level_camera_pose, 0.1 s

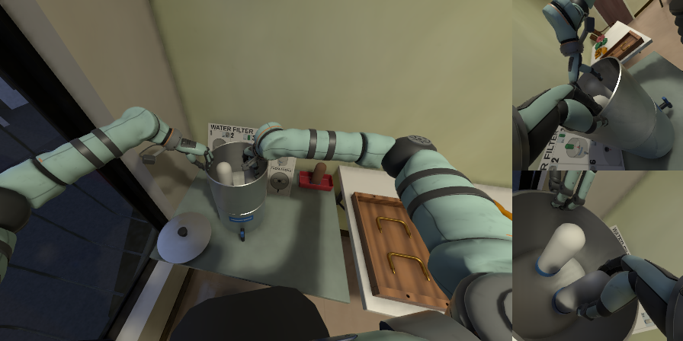R -13 431 412, 1 100 -1, -47 1 88, 56, tips 13 5 105, 18 73 105, 4 74 105. L -161 400 387, 14 99 2, -98 14 -16, 0, tips 13 -35 104, 17 -44 104, 3 -43 105. Base. Camera 728, 1 73 68, 100 -1 0
R497608353501600499453501588056t500500500i500500500m500500500 L460600347514599502402514484000t500500500i500500500m500500500 B500500500

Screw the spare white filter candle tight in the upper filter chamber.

R497608353500600499419501558057t500499500 Lt505462473i498527482m502519487
